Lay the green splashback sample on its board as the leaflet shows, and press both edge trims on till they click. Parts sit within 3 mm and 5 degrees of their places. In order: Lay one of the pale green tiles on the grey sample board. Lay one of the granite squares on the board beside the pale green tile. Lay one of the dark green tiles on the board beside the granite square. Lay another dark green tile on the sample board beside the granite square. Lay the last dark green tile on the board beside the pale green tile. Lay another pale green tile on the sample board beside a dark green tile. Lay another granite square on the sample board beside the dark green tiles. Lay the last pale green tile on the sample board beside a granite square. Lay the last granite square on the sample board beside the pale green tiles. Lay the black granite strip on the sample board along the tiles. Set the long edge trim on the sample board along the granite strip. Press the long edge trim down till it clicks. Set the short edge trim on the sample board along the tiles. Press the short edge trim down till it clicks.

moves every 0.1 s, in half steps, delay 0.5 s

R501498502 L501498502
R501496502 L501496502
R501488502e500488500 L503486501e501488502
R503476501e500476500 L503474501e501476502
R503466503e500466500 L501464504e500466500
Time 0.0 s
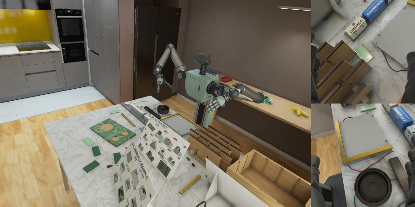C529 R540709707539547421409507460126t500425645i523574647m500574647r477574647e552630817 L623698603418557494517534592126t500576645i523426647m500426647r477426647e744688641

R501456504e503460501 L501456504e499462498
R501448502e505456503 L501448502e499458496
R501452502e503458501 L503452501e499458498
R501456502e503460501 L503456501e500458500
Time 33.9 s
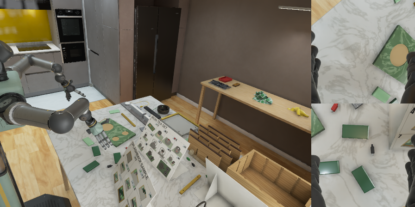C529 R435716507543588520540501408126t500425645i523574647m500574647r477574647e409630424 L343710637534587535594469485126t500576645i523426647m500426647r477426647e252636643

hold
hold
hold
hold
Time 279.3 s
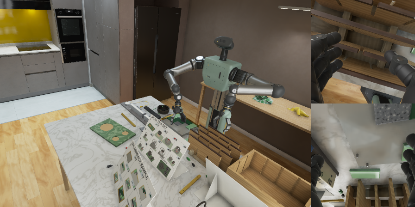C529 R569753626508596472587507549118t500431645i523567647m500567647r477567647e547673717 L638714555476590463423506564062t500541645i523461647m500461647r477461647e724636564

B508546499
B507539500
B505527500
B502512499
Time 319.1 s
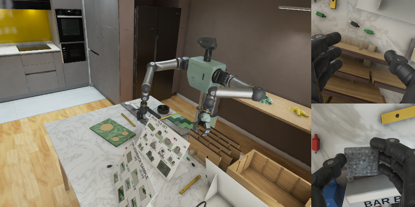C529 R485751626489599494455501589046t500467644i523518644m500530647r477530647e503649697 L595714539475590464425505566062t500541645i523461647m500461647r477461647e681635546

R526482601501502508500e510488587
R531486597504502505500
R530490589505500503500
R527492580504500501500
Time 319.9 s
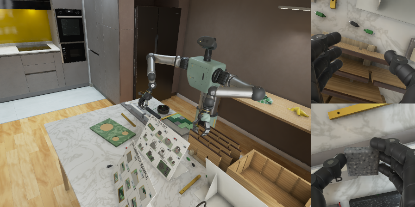C529 R485738665462590480455502589046t500467644i523518644m500530647r477530647e502642746 L595714539475590464425506565062t500541645i523461647m500461647r477461647e681635546

Rt500518496m500485497r500486497
hold
hold
hold
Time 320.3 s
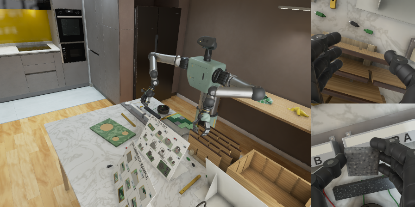C529 R490737678462591482456499590046t500467644i523518644m500531647r477530647e506642758 L595714539475590464425506565062t500541645i523461647m500461647r477461647e681635546

hold
R503500501
hold
R503498501
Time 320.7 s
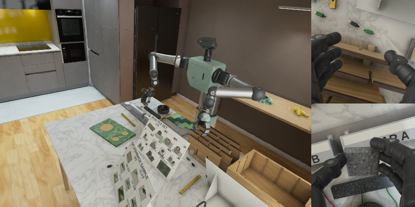C529 R490737679462591483456499590046t500467644i523518644m500531647r477529647e506642759 L595714539475590464425506565062t500541645i523461647m500461647r477461647e681635546

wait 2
B496501500
B487502500
B473505500
B461507500
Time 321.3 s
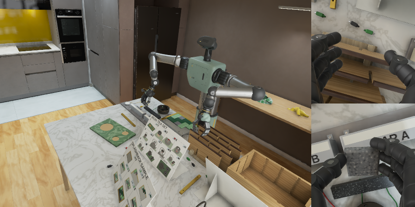C529 R490737679462591483456499590046t500467645i523518644m500531647r477529647e506642759 L595714539475590464425506565062t500541645i523461647m500461647r477461647e681635546

B451509499
B444511499
R503498501501500502500 B441512500
B442511500
B447509500
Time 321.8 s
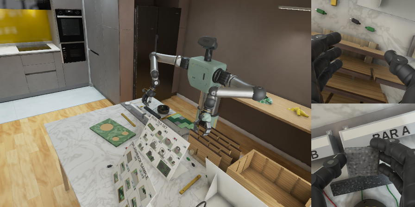C529 R494738681462591483456499590046t500467645i523518644m500531647r477529647e511642761 L598715541476590464425506566062t500541645i523461647m500461647r477461647e687635549

B457508499
B469506500
B482503500
hold
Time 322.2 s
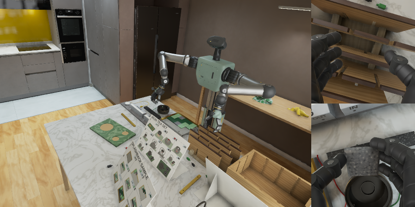C529 R517737692461591483456498590046t500467645i523518644m500531647r477529647e533642772 L622714553475590464425506566062t500541645i523461647m500461647r477461647e708635559

hold
hold
hold
hold
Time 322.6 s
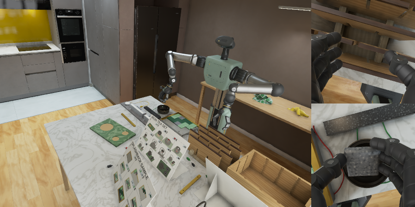C529 R535737701461590483456498590046t500467645i523518644m500531647r477529647e550642780 L640714561475590464425505566062t500541645i523461647m500461647r477461647e725635567

hold
hold
hold
hold
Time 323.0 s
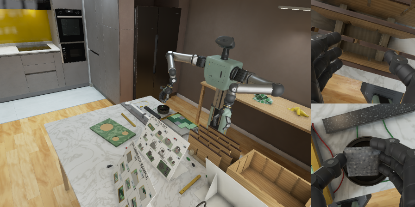C529 R535738701461591483456498590046t500467645i523518644m500531647r477529647e552642781 L639715561475590464425506566062t500541645i523461647m500461647r477461647e726635568

R509496478497498499500
R522492452495496497500
R531490430493494498500
R536488414492494496500
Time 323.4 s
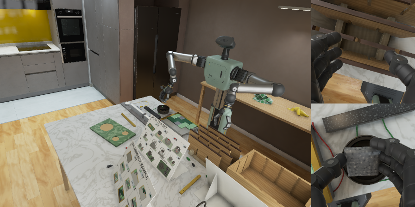C529 R536737702461590483456498590046t500467645i523518644m500531647r477529647e552642781 L641714562475590464425506566062t500541645i523461647m500461647r477461647e727635568

R538488407492492496500
R539488404491492497500e483490413
R538492407490492495500
R538494407492492494500
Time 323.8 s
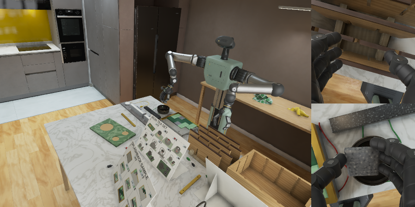C529 R538737697462591481455500589046t500467645i523518644m500531647r477529647e550642777 L640714562475590464425506566062t500541645i523461647m500461647r477461647e727635568

R541498408492492494500
R539500409492492496500
R538504407492492496500
R538508407492494494500t500517496m500485496r500486496
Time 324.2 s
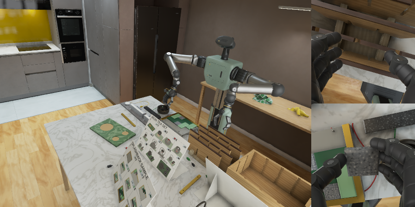C529 R545735679465590474451506587046t500467645i523518644m500531647r477529647e546641759 L640714562475590464425506566062t500541645i523461647m500461647r477461647e727635568

R539512409492494494500e512516424
R538514411492492496500
R536516412492492496500
R538520411494492494500
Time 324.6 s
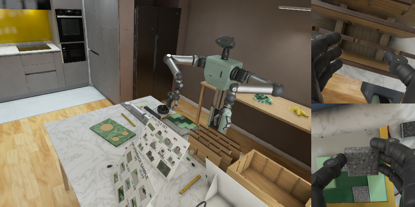C529 R553734657471590467446513583046t500467645i523518644m500531647r477530647e545642741 L640714562475590464425506566062t500541645i523461647m500461647r477461647e727635568

R536522414497494492500
R537524422506494492500
R533526442514494491500
R528526463522494490500
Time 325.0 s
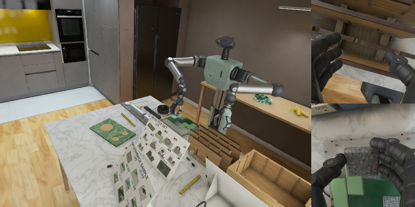C529 R562737633476589460442520579046t500467645i523518644m500530647r477529646e548646724 L640714561475590464425506566062t500541645i523461647m500461647r477461647e727635568

R519522481525496492500
R516520490525498492500
R514520497525500492500
R514520497525498492500
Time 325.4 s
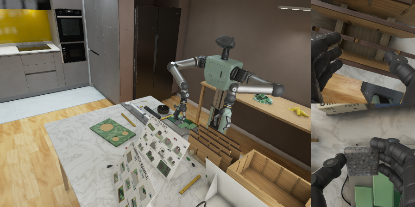C529 R570743614483590459439523576046t500467645i523518644m500530647r477529646e554651707 L640714561475590464425506566062t500541645i523461647m500461647r477461647e727635568

R513520496525498494500
R513518496523498494500
R511512496519498494500
R508508499513500496500
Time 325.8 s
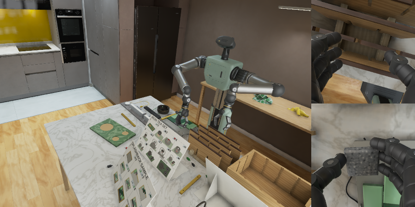C529 R575749608491597476438514577046t500467645i523518644m500530647r477529646e564653692 L640714561475590464425506566062t500541645i523461647m500461647r477461647e727635568

R505502503
hold
hold
hold
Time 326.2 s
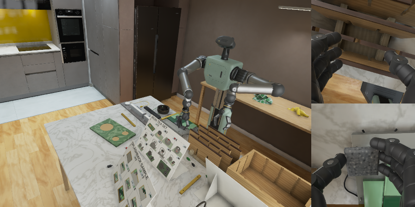C529 R578754607497600494438503578046t500467645i523518644m500530647r477529646e576655680 L640714561475590464425506566062t500541645i523461647m500461647r477461647e727635568

R517504513500498500500
R534510525502498499500
R538514531
R536518530
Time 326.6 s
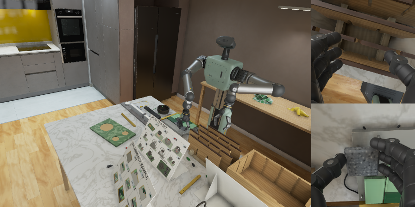C529 R580755606500600500438500578046t500467645i523518644m500530647r477529646e583656675 L640714561475590464425506566062t500541645i523461647m500461647r477461647e727635568

R527522523500498500500
R515524514
R510522509
R506518506
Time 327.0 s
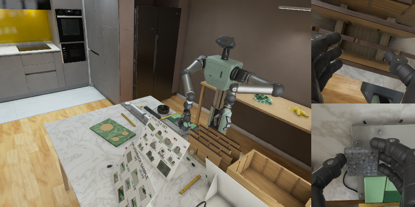C529 R583756608500600501437499578046t500467645i523518644m500530647r477529646e581657676 L640714561475590464425506566062t500541645i523461647m500461647r477461647e727635568

R506512506
R507506508
hold
hold
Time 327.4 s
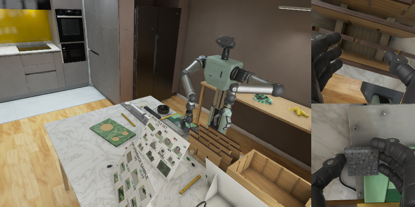C529 R588761613500600501436499577046t500467645i523518644m500530647r477529646e579660678 L640714562475590464425506566062t500541645i523461647m500461647r477461647e727635568

hold
Rt500513498m500489498r500489497
R501498504t500504499m500496499r500496499
Rt500500499m500501500r500501500
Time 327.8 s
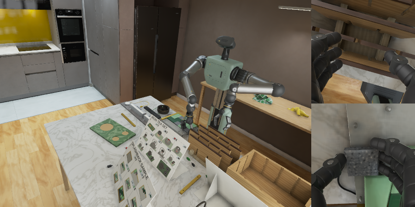C529 R590765613500600501436499577046t500467645i523518644m500530647r477529646e580662678 L640714561475590464425505566062t500541645i523461647m500461647r477461647e727635568

Rt500500499i500501500
Rt500500499i500502500m500501500r500501500
Rt500499500m500501500r500501500
Rt500497500i500504500m500503500r500503500
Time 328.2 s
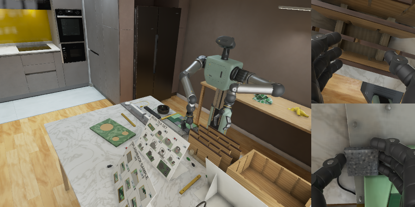C529 R590765613500600501436499577047t500466645i523518644m500530647r477529646e580662678 L640714561475590464425506566062t500541645i523461647m500461647r477461647e727635568

Rt500493501i500510501m500506500r500507500
Ri500516502m500506500r500507500
Rt500496500i500514502
Rt500499500i500510501
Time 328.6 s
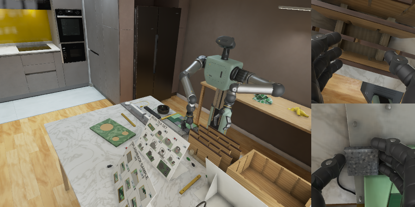C529 R590765614500600501436499577050t500464644i523519644m500532647r477531647e580662679 L640714561475590464425506566062t500541645i523461647m500461647r477461647e727635568

Rt500501500i500505501
hold
hold
R501498502e506518500
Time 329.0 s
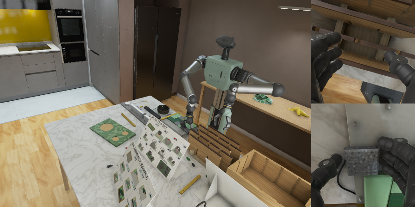C529 R590765614500600501436499577061t500459645i523531646m500537647r477537647e580662679 L640714561475590464425506566062t500541645i523461647m500461647r477461647e727635568

Re507526502
hold
hold
R501494504506502504500
R503488501515506512500
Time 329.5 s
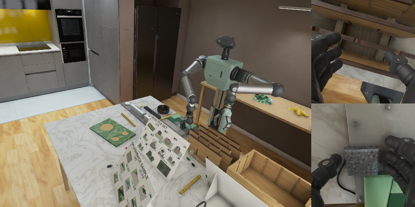C529 R590765614500600501436499577062t500459645i523539647m500538647r477538646e580662679 L640714561475590464425506566062t500541645i523461647m500461647r477461647e727635568

R505484496520506516500
R504482499518506517500e592510452
R501486510513504513500
R493494523509502508500
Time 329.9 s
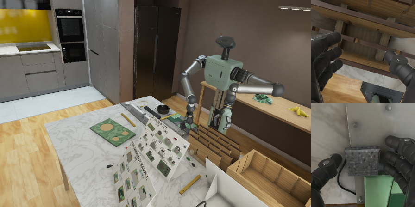C529 R590765613500600501436499577062t500459645i523539647m500538647r477538646e580665679 L640714561475590464425506566062t500541645i523461647m500461647r477461647e727635568

R484496527e493492498
R481498532e471486508
R483498531502500499500e472486511
R489498525e480492511
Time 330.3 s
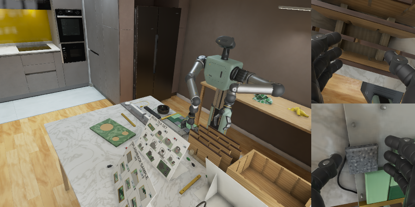C529 R590762613490599514441483579062t500459645i523539647m500538647r477538646e594665670 L641714561475590464425506566062t500541645i523461647m500461647r477461647e727635568

R496498518e487496506
hold
R503498501
R504500494
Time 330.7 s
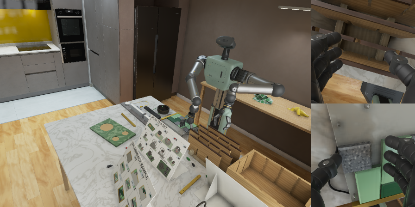C529 R587762618487598518442478578062t500459645i523539647m500538647r477538646e592663671 L640714562475590464425506566062t500541645i523461647m500461647r477461647e726635568

R505500496
hold
hold
hold
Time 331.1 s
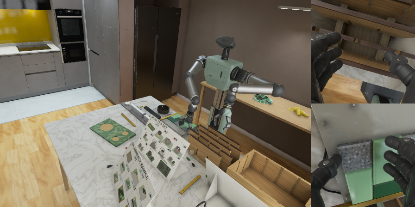C529 R586762621488597519442478578062t500459645i523539647m500538647r477538646e588662673 L640714561475590464425506566062t500541645i523461647m500461647r477461647e727635568

hold
hold
hold
hold
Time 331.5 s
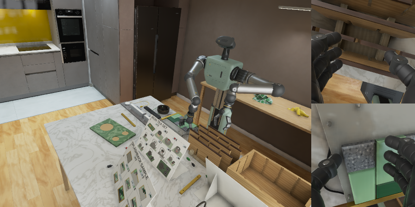C529 R587762619488597519442477578062t500459645i523539647m500538647r477538646e590662672 L640714561475590464425505566062t500541645i523461647m500461647r477461647e727635568

R494474513498500501500e479468507
R486452526496500501500e451438519
R476450542491500503500e427436540
R472462556484500503500e412456559
R467466564479498505500
R458466575473498507500
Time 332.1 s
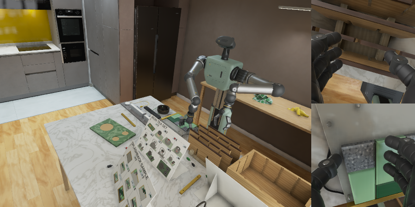C529 R587761619488597519442478578062t500459645i523539647m500538647r477538646e590662672 L640714561475590464425506566062t500541645i523461647m500461647r477461647e727635568

R453464586471498508500
R450464591470496510500
R451466593472496510500
R451470593475498508500
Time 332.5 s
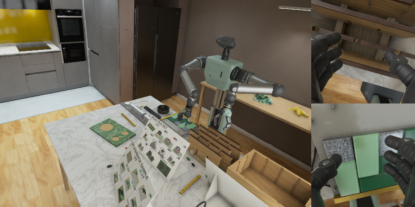C529 R581752628484598510442483580062t500459645i523539647m500538647r477538646e574650681 L640714561475590464425505566062t500541645i523461647m500461647r477461647e727635568

R449474593480498509500e459500642
R447478594486498509500e476502641
R445482594490500508500e487498637
R445486593496500508500e501496626
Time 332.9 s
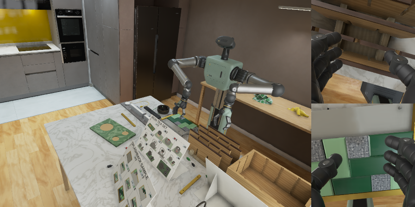C529 R570744646477596487441496581062t500459645i523539647m500538647r477538646e554643707 L640714562475590464425505566062t500541645i523461647m500461647r477461647e727635568

R445488593501502508500e509494613
R445494593506502506500
R444494591509502508500
R450496582511502507500
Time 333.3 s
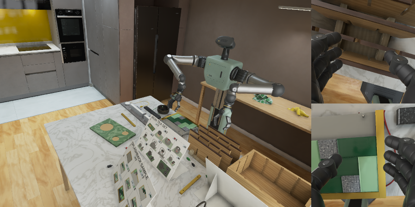C529 R558739666470592474440504580062t500459645i523539647m500538647r477538646e545641738 L640714562475590464425506566062t500541645i523461647m500461647r477461647e727636568

R457498572510502505500
R466498556508502504500
R479498537503502503500
R489498518 L503498501
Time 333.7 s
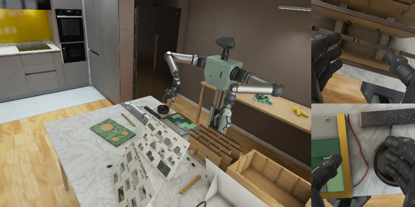C529 R545737686465591476441499581062t500459645i523539647m500538647r477538646e547640764 L640714562475590464425506566062t500541645i523461647m500461647r477461647e727636568

hold
hold
hold
hold
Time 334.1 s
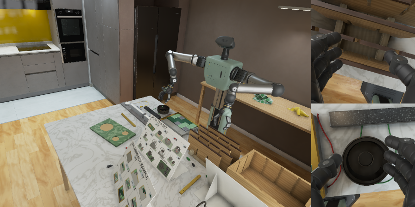C529 R536736700462591481442492581062t500459645i523539647m500538647r477538646e551641779 L640714562475590464425506566062t500541645i523461647m500461647r477461647e727636568

hold
R504500501
R504500499
R502498499
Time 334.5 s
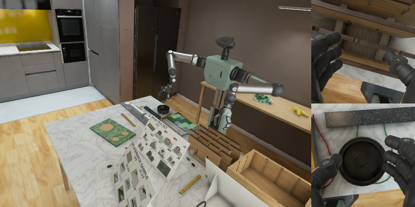C529 R535736701461590482442492581062t500459645i523539647m500538647r477538646e552641782 L640714562475590464425506566062t500541645i523461647m500461647r477461647e727636568

hold
hold
B500499500
B501493500
B502482501
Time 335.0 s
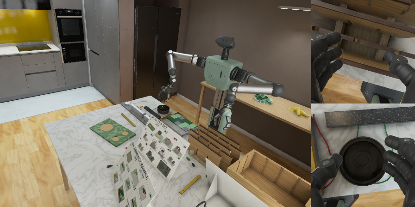C529 R536737701461590482442492581062t500459645i523539647m500538647r477538646e552641781 L640714562475590464425506566062t500541645i523461647m500461647r477461647e727636568

B504471501
B505460501
B506451501
B508443502
R499500504500500500500 B508440502
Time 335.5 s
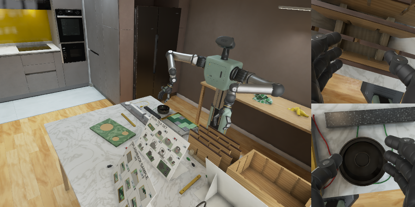C529 R535736701461590482442491581062t500459645i523539647m500538647r477538646e551641782 L640714562475590464425505566062t500541645i523461647m500461647r477461647e726636569

B508437502
B508437502
B508439502
B508443502
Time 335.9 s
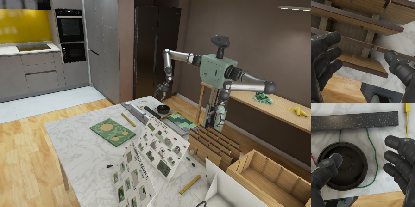C529 R524736713461590482442491581062t500459645i523539647m500538647r477538646e540641794 L629714574475590464425505565062t500541645i523461647m500461647r477461647e714635581

B507448502
B506457501
B504468501
B503479501
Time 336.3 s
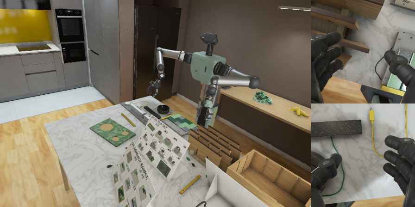C529 R504737732461590482442491581062t500459645i523539647m500538647r477538646e520641812 L610714594476590464424506565062t500541645i523461647m500461647r477461647e697636601

B501491500
hold
hold
hold
